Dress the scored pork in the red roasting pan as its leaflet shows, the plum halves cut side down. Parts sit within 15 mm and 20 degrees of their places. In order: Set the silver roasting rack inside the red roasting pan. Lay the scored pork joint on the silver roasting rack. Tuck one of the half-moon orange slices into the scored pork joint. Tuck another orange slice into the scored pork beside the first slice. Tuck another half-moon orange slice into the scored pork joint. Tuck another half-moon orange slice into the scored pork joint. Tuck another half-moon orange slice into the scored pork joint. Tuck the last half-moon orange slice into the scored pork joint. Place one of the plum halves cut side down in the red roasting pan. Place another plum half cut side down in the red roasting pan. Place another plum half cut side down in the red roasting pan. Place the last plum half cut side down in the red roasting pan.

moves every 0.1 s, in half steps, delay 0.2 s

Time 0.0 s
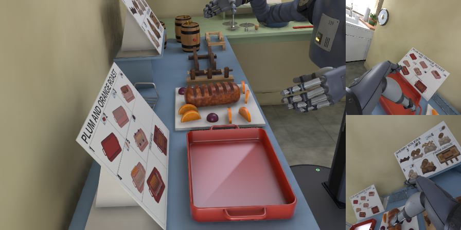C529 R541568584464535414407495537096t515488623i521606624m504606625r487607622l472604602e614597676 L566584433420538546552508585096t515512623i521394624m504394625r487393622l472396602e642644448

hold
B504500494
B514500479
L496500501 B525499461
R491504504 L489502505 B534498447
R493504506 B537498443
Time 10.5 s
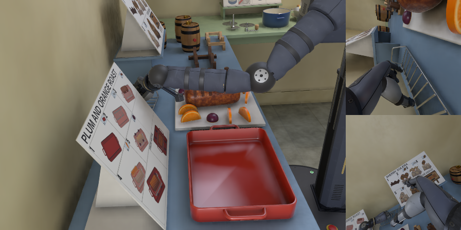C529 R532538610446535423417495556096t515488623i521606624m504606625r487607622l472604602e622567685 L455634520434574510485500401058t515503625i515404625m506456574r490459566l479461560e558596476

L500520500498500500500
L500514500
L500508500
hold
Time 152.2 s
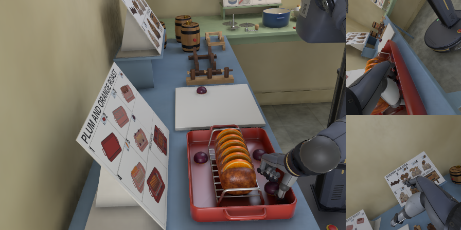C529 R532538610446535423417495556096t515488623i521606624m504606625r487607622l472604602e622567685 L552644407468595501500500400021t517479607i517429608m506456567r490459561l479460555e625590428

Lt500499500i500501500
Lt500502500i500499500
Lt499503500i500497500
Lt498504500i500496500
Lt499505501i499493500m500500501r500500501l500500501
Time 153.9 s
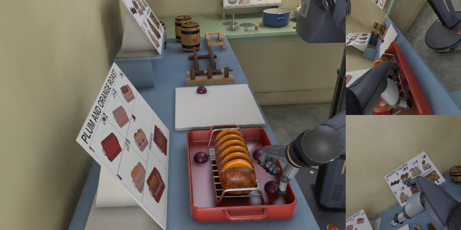C529 R532538610446535423417495556096t515488623i521606624m504606625r487607622l472604602e622567685 L552634407468595500500500400031t516485608i516421608m506456574r491460565l478461559e627588426

L500478500
hold
L500498500
hold
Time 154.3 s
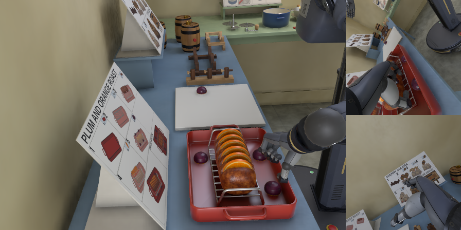C529 R532538610446535423417495556096t515488623i521606624m504606625r487607622l472604602e622567685 L552627407468595500500500400031t516485608i516421608m506456574r491460565l478461559e627587425

hold
L500488500e505486493
L500472500e509472486
L500450500e507472486
L502432500e506466482
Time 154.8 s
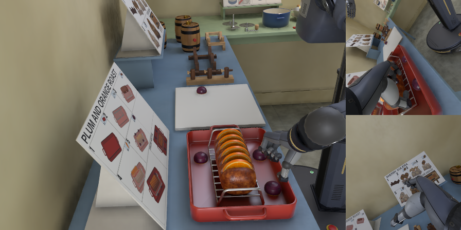C529 R532538610446535423417495556096t515488623i521606624m504606625r487607622l472604602e622567685 L552626407468595500500500400031t516485608i516421608m506456574r491460565l478461559e628584424

L500416500e508456480
L500408500e505450478
L500412500e502454481
L500426500e497466486
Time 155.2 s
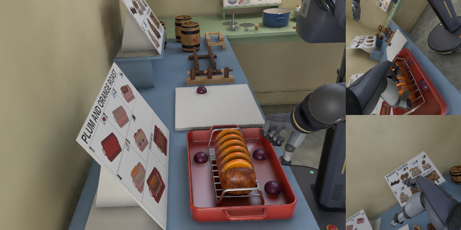C529 R532538610446535423417495556096t515488623i521606624m504606625r487607622l472604602e622567685 L552610407468595500500500400031t516485608i516421608m506456574r491460565l478461559e629575420

L500444500
L500464500
L500482500
hold
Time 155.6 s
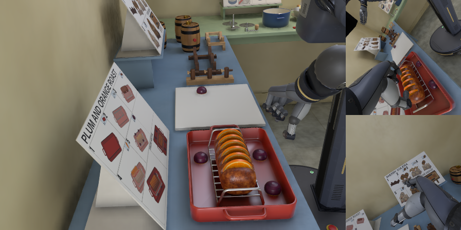C529 R532538610446535423417495556096t515488623i521606624m504606625r487607622l472604602e622567685 L552596407468595500500500400031t516485608i516421608m506456574r491460565l478461559e628570418

hold
hold
L498502502
L496502511
L494504528500500498500
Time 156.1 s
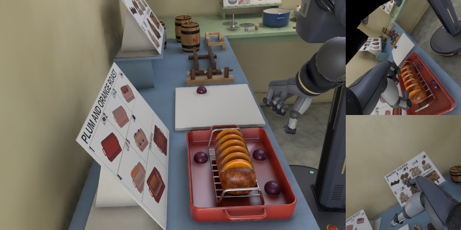C529 R532538610446535423417495556096t515488623i521606624m504606625r487607622l472604602e622567685 L552594407468595500500500400031t516485608i516421608m506456574r491460565l478461559e628570418

L490506549499500496500e504518507
L485508571497500497500e500528510
L483508588497500497500e499534513
L486506602e497536515
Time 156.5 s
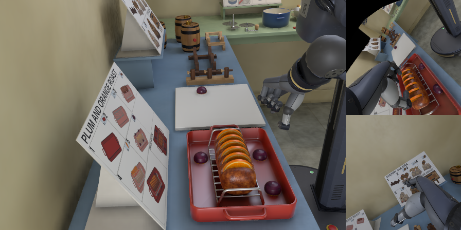C529 R532538610446535423417495556096t515488623i521606624m504606625r487607622l472604602e622567685 L550596416470595499500499400031t516485608i516421608m506456574r491460565l478461559e629573419

L488502613e496540519
L494498618e492542520
L497494615503500503500e490540521
L501492604e492536518
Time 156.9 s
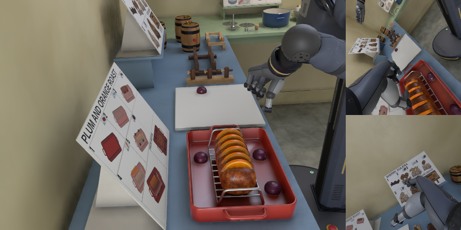C529 R532538610446535423417495556096t515488623i521606624m504606625r487607622l472604602e622567685 L547597437471596498500498400031t516485608i516421608m506456574r491460565l478461559e628579422

L505492587503500503500e491526514
L507492566505500503500e494522512
L505494540e496516509
L504498518502500502500
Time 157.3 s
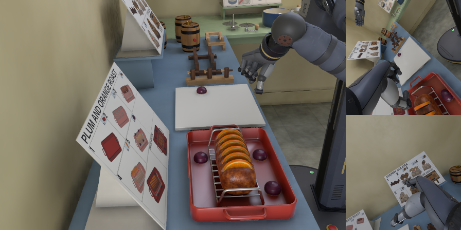C529 R532538610446535423417495556096t515488623i521606624m504606625r487607622l472604602e622567685 L548595458469595499500499400031t516485608i516421608m506456574r491460565l478461559e626586425

hold
hold
hold
hold
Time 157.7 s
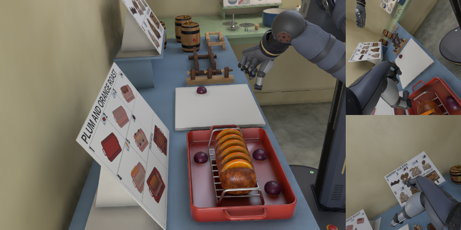C529 R532538610446535423417495556096t515488623i521606624m504606625r487607622l472604602e622567685 L548594461468595500500500400031t516485608i516421608m506456574r491460565l478461559e626588426

Le505488493
Le511476485
Le515470482
L496500501e509470484
L484502510e493480489
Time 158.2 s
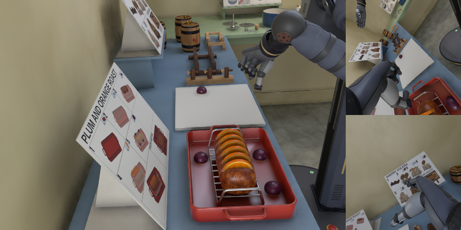C529 R532538610446535423417495556096t515488623i521606624m504606625r487607622l472604602e622567685 L548595461468595500500500400031t516485608i516421608m506456574r491460565l478461559e628584424

L469506519500494500500e478494495
L456510532500482500500
L449512540500472500500
L452512543500468500500
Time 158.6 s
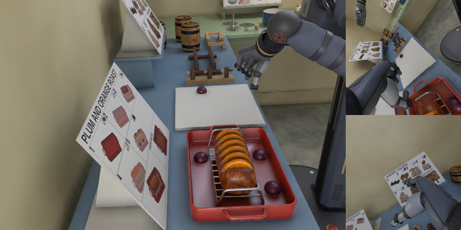C529 R532538610446535423417495556096t515488623i521606624m504606625r487607622l472604602e622567685 L545595463468595500502500400031t516485608i516421608m506456574r491460565l478461559e626582422

L461512544502464502500
L465512545502462502500
L467514544502462500500
L469514546502464500500
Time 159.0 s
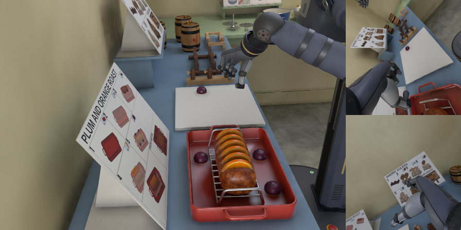C529 R532538610446535423417495556096t515488623i521606624m504606625r487607622l472604602e622567685 L534598473470595492528501404031t516485608i516421608m506456574r491460565l478461559e618577420

L472516549502464502500
L476514550502464502500
L480514548502466502500e445448492
L483514545502466502500e444480504
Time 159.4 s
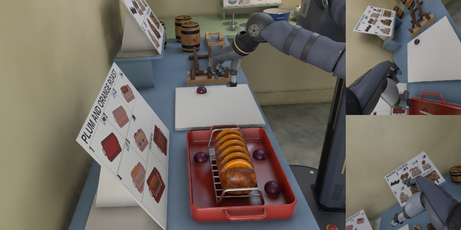C529 R532538610446535423417495556096t515488623i521606624m504606625r487607622l472604602e622567685 L528601481473595486550501413031t516485608i516421608m506456574r491460565l478461559e612571418

L485514542502468502500e448544526
L486514546502468500500e447592547
L487516550500466500500
L487516554500464500500
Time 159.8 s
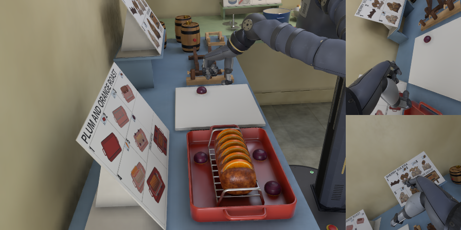C529 R532538610446535423417495556096t515488623i521606624m504606625r487607622l472604602e622567685 L524605492478595480572502430031t516485608i516421608m506456574r491460565l478461559e597575422

L490516556502464500500
L492516555502462500500
L493516553500462500500
L495518552500464500500
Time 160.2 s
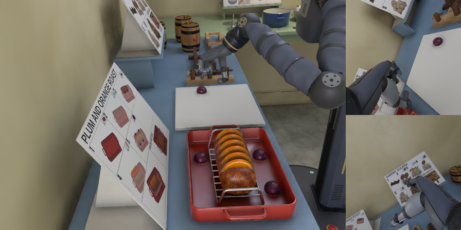C529 R532538610446535423417495556096t515488623i521606624m504606625r487607622l472604602e622567685 L522608502484596477586502449031t516485608i516421608m506456574r491460565l478461559e587589434

L495518552500464500500
L495518552500464500500
L495518552500464500500
L498514546500470500500
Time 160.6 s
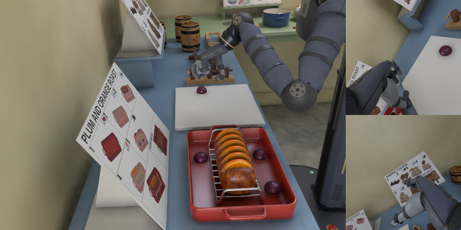C529 R532538610446535423417495556096t515488623i521606624m504606625r487607622l472604602e622567685 L521612513491596474597502475031t516485608i516421608m506456574r491460565l478461559e577601453

L499510533500478500500
L497504533502486500500e469488525
L497500544504492501500e424424488
L497506525502486500500e394366458
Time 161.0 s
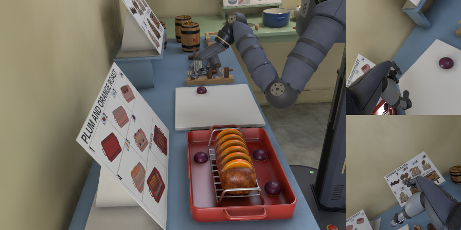C529 R532538611446535423417495556096t515488623i521606624m504606625r487607622l472604602e622567685 L521615523497596472600502497031t516485608i516421608m506456574r491460565l478461559e572606468

L497518513499472496500e406372482
L497522525501464496500e422396528
L498520546502462498500e433416558
L495518550502462498500e446430571
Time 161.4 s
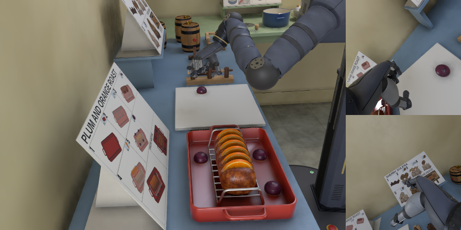C529 R532538610446535423417495556096t515488623i521606624m504606625r487607622l472604602e622567685 L520618530502596473599502513031t516485608i516421608m506456574r491460565l478461559e550580468

L495518552502462500500e460448577
L495520550502464500500e472464578
L496526556502466500500e481478582
L495532562502472500500e488484585
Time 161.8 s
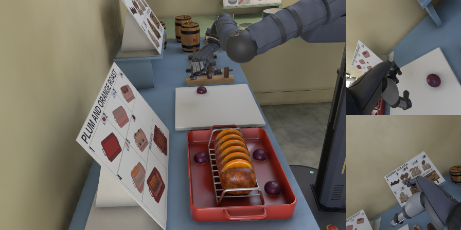C529 R532538611446535423417495556096t515488623i521606624m504606625r487607622l472604602e622567685 L520622540509596475592501540031t516485608i516421608m506456574r491460565l478461559e541569484

L496532548502482500500e494486563
L498528527e496484538
L500520510e496484519
L500508500500500500500e496486511
